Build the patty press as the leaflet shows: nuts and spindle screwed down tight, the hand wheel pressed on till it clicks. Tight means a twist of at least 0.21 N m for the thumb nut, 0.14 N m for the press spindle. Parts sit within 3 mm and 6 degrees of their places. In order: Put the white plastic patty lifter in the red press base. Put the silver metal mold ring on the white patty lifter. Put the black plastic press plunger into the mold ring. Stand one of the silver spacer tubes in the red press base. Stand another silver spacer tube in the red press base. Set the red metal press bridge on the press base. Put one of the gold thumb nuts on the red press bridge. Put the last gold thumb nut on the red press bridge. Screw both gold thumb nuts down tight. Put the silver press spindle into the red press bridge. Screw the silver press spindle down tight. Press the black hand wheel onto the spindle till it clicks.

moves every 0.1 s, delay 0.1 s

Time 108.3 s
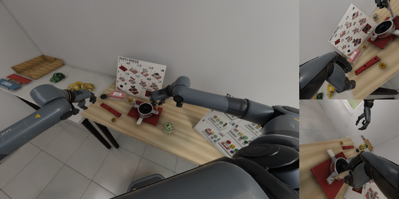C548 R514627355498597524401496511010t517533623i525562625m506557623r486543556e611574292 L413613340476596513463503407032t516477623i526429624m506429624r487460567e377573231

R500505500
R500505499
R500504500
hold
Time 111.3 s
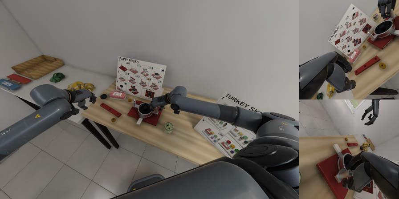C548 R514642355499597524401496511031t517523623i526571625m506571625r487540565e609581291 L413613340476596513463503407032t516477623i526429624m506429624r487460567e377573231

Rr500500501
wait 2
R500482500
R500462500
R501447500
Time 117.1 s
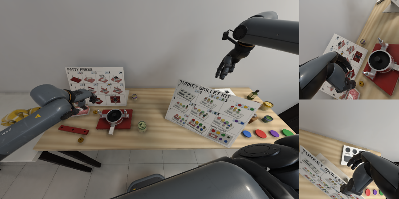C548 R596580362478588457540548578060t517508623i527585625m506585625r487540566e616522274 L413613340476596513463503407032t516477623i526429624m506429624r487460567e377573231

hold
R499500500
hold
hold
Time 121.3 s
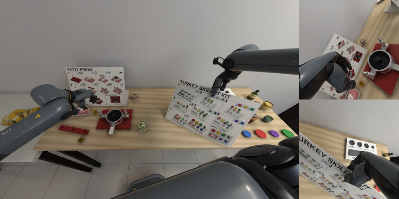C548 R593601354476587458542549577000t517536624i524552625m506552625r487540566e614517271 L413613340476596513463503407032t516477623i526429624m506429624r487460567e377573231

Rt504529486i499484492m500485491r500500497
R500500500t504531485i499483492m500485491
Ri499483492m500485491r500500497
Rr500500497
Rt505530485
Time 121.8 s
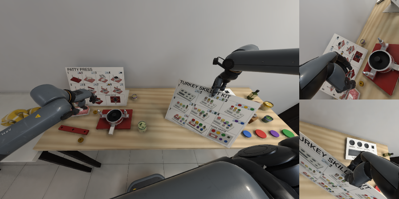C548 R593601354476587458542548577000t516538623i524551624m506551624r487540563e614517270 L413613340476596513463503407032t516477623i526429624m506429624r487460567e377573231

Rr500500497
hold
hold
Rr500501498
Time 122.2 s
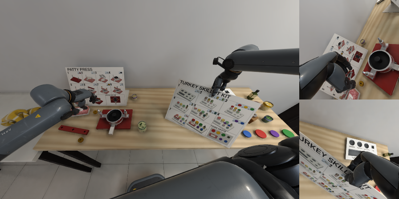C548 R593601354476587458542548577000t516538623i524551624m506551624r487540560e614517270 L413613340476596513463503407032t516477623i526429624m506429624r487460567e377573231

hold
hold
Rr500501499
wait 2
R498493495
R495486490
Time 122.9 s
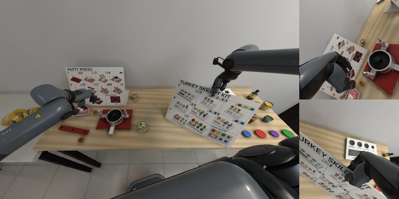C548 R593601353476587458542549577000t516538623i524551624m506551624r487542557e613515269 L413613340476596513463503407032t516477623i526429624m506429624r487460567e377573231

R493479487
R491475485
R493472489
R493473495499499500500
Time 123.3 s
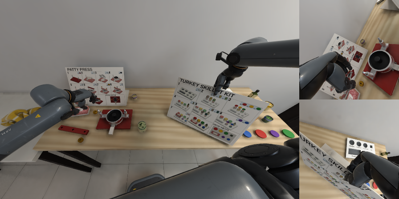C548 R590592348477588458542548577000t517537623i524551625m506551624r487542557e610509265 L413613340476596513463503407032t516477623i526429624m506429624r487460567e377573231

R487483506499497500500
R480494516499496500500
R477500521499495500500
R475500521500494500500
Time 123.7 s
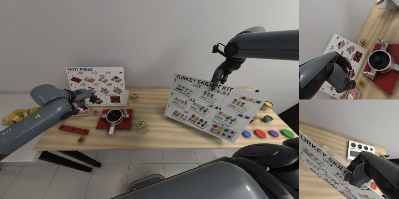C548 R583586352479588456539548578000t517538623i524551625m506551624r487542557e611511266 L413613340476596513463503407032t516477623i526429624m506429624r487460567e377573231

R475499519500494501500
R476498518500495501500e515564533
R476498518500495500500e505561536
R474499519500494500500e495549535
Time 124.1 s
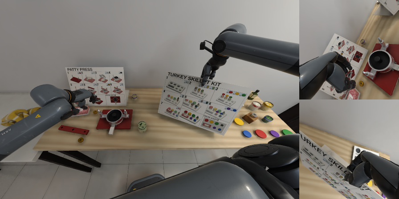C548 R573586360482587455532549581000t517538623i524551625m506551624r487542557e618533279 L413613340476596513463503407032t516477623i526429624m506429624r487460567e377573231

R473500520500494500500
R473499519500495500500
R474498517500495500500
R474499517500494500500
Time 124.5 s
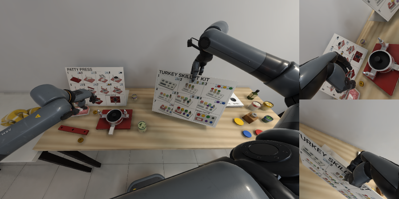C548 R561586368486587453525549584000t517538623i524551625m506551624r487542557e613550294 L413613340476596513463503407032t516477623i526429624m506429624r487460567e377573231

R475499517501494500500
R476499518501495500500
R475499518500495500500
R474499518500494500500
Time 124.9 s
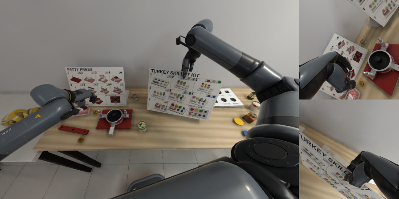C548 R549586377491587452517549586000t517538623i524551625m506551624r487542557e601557308 L413613340476596513463503407032t516477623i526429624m506429624r487460567e377573231

R474499517500494501500
R476500516500495501500
R484509511500497500500
R492518506
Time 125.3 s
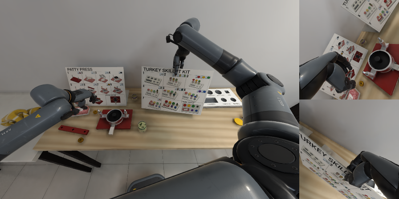C548 R540587384494587451511549586000t517538623i524551624m506551624r487542557e593558314 L413613340476596513463503407032t516477623i526429624m506429624r487460567e377573231

R498520501501499500500
R500515500t506531485i499482492m500486493r500501499
R500508499
hold
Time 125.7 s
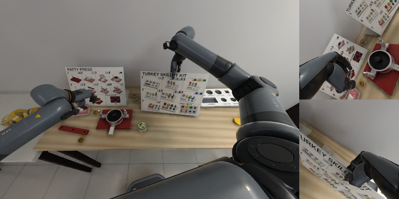C548 R538595385495588452510548587000t517537623i524551625m506550624r486543557e592562315 L413613340476596513463503407032t516477623i526429624m506429624r487460567e376573231

hold
hold
hold
R501499500499500500500
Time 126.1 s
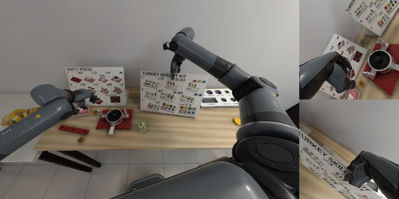C548 R538595385495588452510548587000t517537623i524551625m506550624r486543556e592562315 L413613340476596513463503407032t516477623i526429624m506429624r487460567e377573231

R500499500499499500500
R498500501500496500500
R498502502500495500500
R499505501
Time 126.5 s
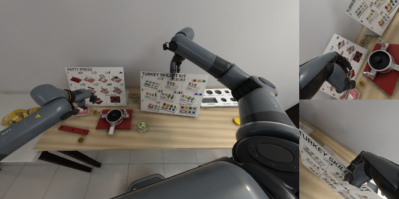C548 R538596385496587452507548587000t517537623i524551625m506550624r486543556e591562315 L413613340476596513463503407032t516477623i526429624m506429624r487460567e377573231

R500507502
R501506505
R501503509
R501502510
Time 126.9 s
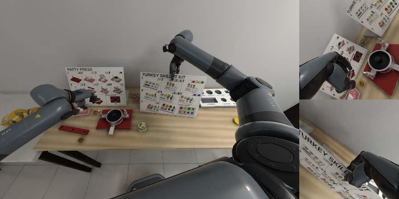C548 R538598387497587451505549587000t517537623i524551625m506550625r486543556e590563315 L413613340476596513463503407032t516477623i526429624m506429624r487460567e377573231

R501503509
R501504509
R501503509
R501503509
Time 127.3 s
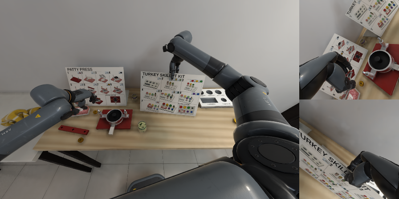C548 R539600391497587451506549587000t517537623i524551625m506550625r486543556e587563317 L413613340476596513463503407032t516477623i526429624m506429624r487460567e377573231

R501503507
hold
R500499500
hold
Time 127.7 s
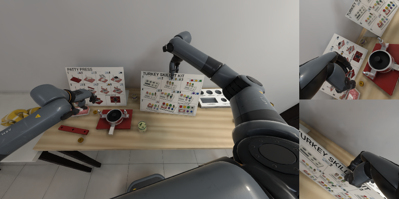C548 R539601394497587451506549587000t517537623i524551625m506550625r486543556e585563318 L413613340476596513463503407032t516477623i526429624m506429624r487460567e377573231

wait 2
R500500500t503524490i499487494m500490494
Rt501508497i500495498m500496498
Rt500499500i500501500m500501500
Rt500499500i500501500m500501500
Rt500499500i500502500m500502500
Rt500498500i500502500m500502500
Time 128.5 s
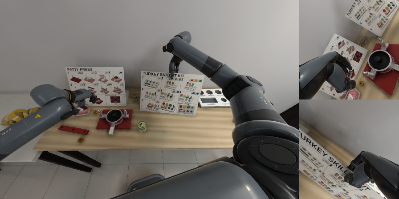C548 R539601394497587451506549587001t517535624i524553625m506552625r486543556e585563318 L413613340476596513463503407032t516477623i526429624m506429624r487460567e377573231

Rt500495500i501507500m500507500r500499502
Rt500490500i501514499m500514499r500499505
Rt500486500i502520498m500523499r500499505
Rt500484500i502520499m500522499r500499505
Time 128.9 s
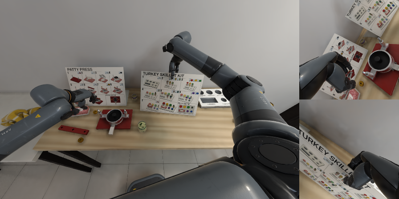C548 R539601394497587451506549587024t517526624i525566624m506567624r487542560e585563319 L413613340476596513463503407032t516477623i526429624m506429624r487460567e377573231

Rt500486500i501515500r500499505
Rt500492500i501507501m500505500r500499505
Rt500497500
hold
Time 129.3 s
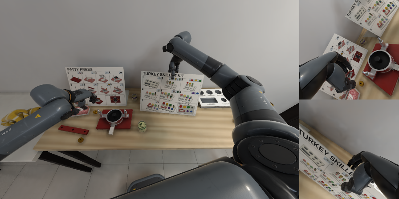C548 R539601394497587451506549587051t517513624i527580624m506580624r487541566e585563319 L413613340476596513463503407032t516477623i526429624m506429624r487460567e377573231

hold
hold
R501483509
R501466519
R500459523
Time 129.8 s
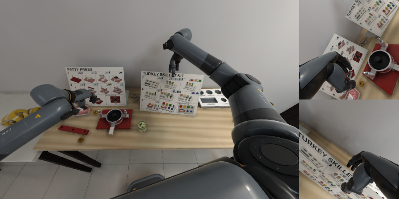C548 R539596397497587451506549587050t517513624i527580625m506580624r487541566e583562320 L413613340476596513463503407032t516477623i526429624m506429624r487460567e376573231

R501463520
R501477512
R501492503
R501499500
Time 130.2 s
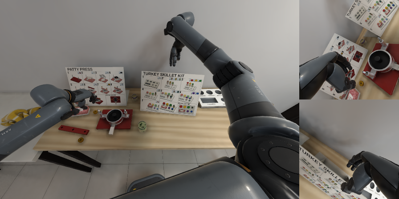C548 R540584403497587451506549587050t517513624i527580625m506580624r487541566e574553325 L413613340476596513463503407032t516477623i526429624m506429624r487460567e377573231

hold
L498500499t500504500i500496500m500497500
L484502494499498497500t500509500i501491500m500491500
L469504488497496495500t500514500i501486500m500486500
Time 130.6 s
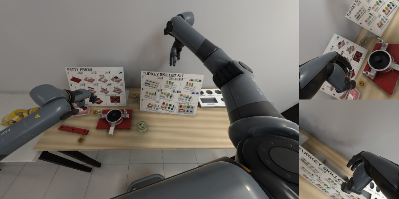C548 R540584403497587451506549587050t517513624i527580625m506580624r487541566e573553324 L412613340476596513463503407035t516479623i526427624m506427624r487460567e376572231

L457509483496494493500i501489500
L451515481496493491500
L451522481497493491500
L453528482497493492500
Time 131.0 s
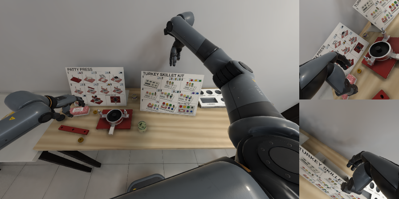C548 R540584403497587451506549587050t517513624i527580625m506580624r487541566e573553325 L394618332487599506472502404060t516491623i527415624m506414624r487460567e375565220

L458536484497493493500t501501500
L465542487498494494500
L473549490498496495500
L481551493499497497500
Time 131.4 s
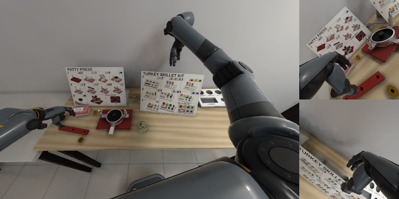C548 R540584403497587451506549587050t517513624i527580625m506580624r487541566e573553325 L377635325498600501481501402061t517492623i527415624m506414624r487460567e375565214

L490543496
L497531498500500500500
L499516499500500500500
L500505500
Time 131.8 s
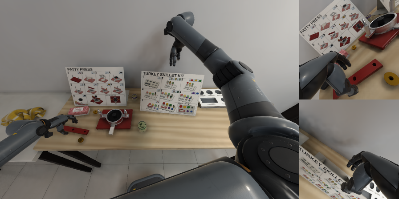C548 R540584403497587451506549587050t517513624i527580625m506580624r487541566e574553324 L374652323500600500483500402061t517492623i527415624m506414624r487460567e377574216

hold
hold
Lt500496500i500503500m500503500
L500500498t500494500i499505500m500505500
L500500497499499500500i499505500
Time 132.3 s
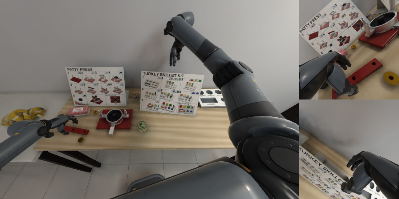C548 R540584403497587451506549587050t517513624i527580625m506580624r487541566e573553325 L373652323500600500483500401058t517491623i527416624m506416624r487460567e377575216

L500502498t500496500i500504500m500505500
L500504499t500497500m500501500
L500505499t500489499i500506500m500505500r500500498
L500505500t500499500i500501500m500501500r500501500
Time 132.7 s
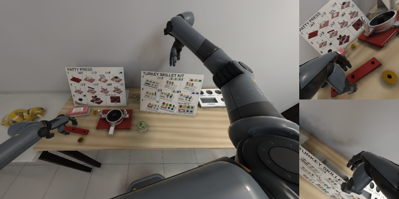C548 R540584403497587451506549587050t517513624i527580625m506580624r487541566e573553325 L373653323500600500484500401048t517485623i526421624m506420624r487460567e377575216

L500506500t500493500i500504500m500505500r500500499
L500505500t500504500i500498500m500499500r500500501
L500505500t500504500
L500505500
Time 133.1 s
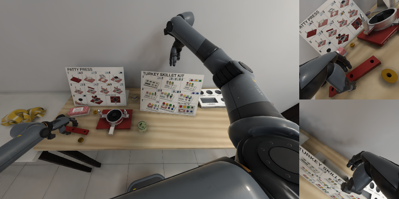C548 R540584403497587451506549587050t517513624i527580625m506580624r487541566e573553325 L373656323500600500484500401044t517483623i526423625m506422624r487460566e378577216

L501505500
L501505500
L500506500
L500506500
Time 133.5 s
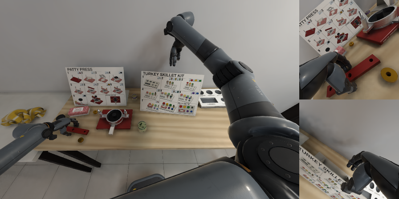C548 R540584403497587451506549587050t517513624i527580625m506580624r487541566e573553325 L373658323500600500484500401047t517485623i526422624m506421624r487460567e378578216

L500505500
L500500499
hold
hold
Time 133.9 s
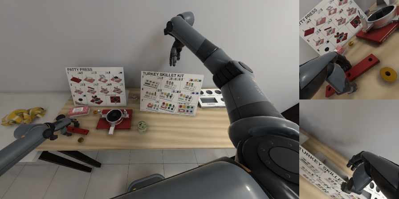C548 R540584403497587451506549587050t517513624i527580625m506580624r487541566e573553325 L373659323500600499484499401047t517485623i526422624m506421624r487460567e378579217

hold
Lt499499500
hold
L499500500t499496500i500504500m500503500
L499499500t500495500i500505500m500504500
L499498500m500504500
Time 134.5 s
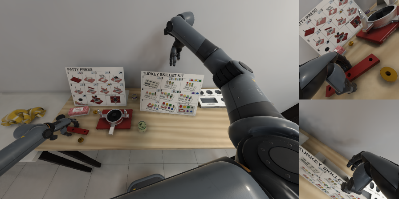C548 R540584403497587451506549587050t517513624i527580625m506580624r487541566e573553325 L373659323500600499484499401046t517485623i526422625m506422624r487460567e378579217

Lt500496500i500505500m500504500
Lt500497500i500504500m500504500
Lt500497500i500504500m500504500
L501500499t500497500i500499500m500504500
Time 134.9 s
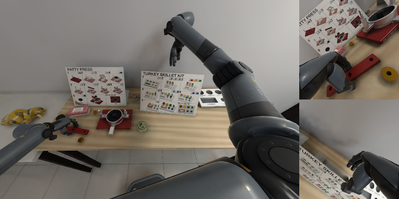C548 R540584403497587451506549587050t517513624i527580625m506580624r487541566e573553325 L373658323500600500484500401035t517480623i526428625m506427624r487460567e378578217

Lt500496500i500499500m500499500
L500500499
Lt500496500
Lt500497500
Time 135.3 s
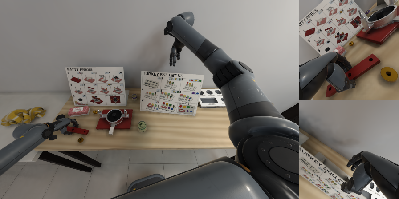C548 R540584403497587451506549587050t517513624i527580625m506580624r487541566e573553325 L373658322500600500484500401031t517475623i526428625m506427624r487460567e378578216

Lt500497500
Lt501494498i500504499m500503499
Lt502482495i499510498m500509498r500500497
Lt503471489i499516496m500515495
Lt503470489i499517496m500515495r500500497
Lm500515495r500500497
Lt504470488r500500497
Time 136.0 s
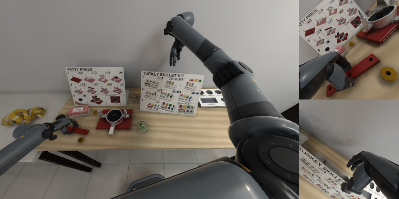C548 R540584403497587451506549587050t517513624i527580625m506580624r487541566e573553325 L373658322500600500484500401026t517472623i526430624m506429624r487460563e378578216

Lr500500497
Lr500500497
hold
Lr500499498
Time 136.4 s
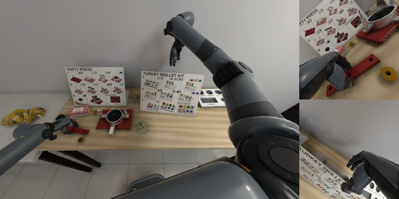C548 R540584403497587451506549587050t517513624i527580625m506580624r487541566e573553325 L373658322500600500484500401026t517472623i526429624m506429624r487460559e378578216

L500495500
L502480501
L506462503i499517495r500499498
L514448504501499500500
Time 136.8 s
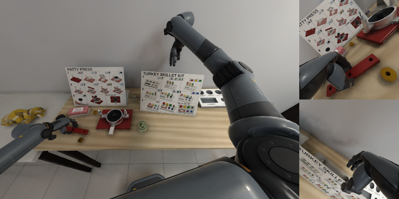C548 R540584403497587451506549587050t517513624i527580625m506580624r487541566e574553324 L374655322500600499484499401026t517471623i526429625m506429624r487459558e378577215

L525445506500498500500
L535450510500498500500
L542458513500497500500
L546466514499496500500
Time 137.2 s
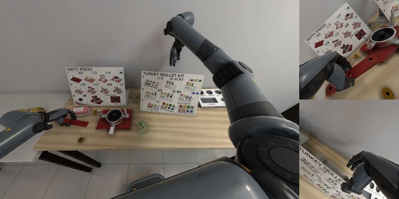C548 R540584403497587451506549587050t517513624i527580625m506580624r487541566e573553325 L383634326500600500486500401026t517471623i526429625m506429624r487458556e376568214

L550470515500496500500
L553475516500497499500
L555480516500497499500
L556486516500496500500
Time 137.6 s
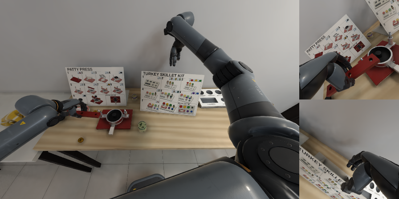C548 R540584403497587451506549587050t517513624i527580625m506580624r487541566e574553324 L405622332500600499492499400026t517471623i526429625m506429624r487458556e376572222

L557492517500496500500
L556499517501496499500
L551506515501496499500
L537514510
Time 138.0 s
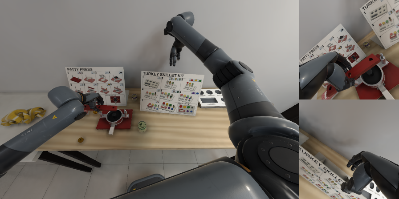C548 R540584403497587451506549587050t517513624i527580625m506580624r487541566e574553324 L432619341500600500500500400026t517471623i526429625m506429624r487458556e385586242

L521516505500499500500
L507509501
L501501499
hold
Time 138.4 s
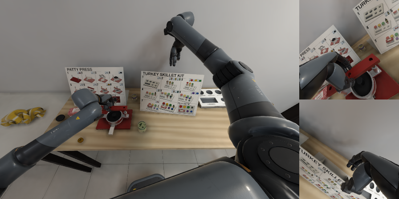C548 R540584403497587451506549587050t517513624i527580625m506580624r487541566e573553324 L440625344500600499502499400026t517471623i526429625m506429624r487458556e388590246

hold
L500498500
L499498501500499501500
L498498502
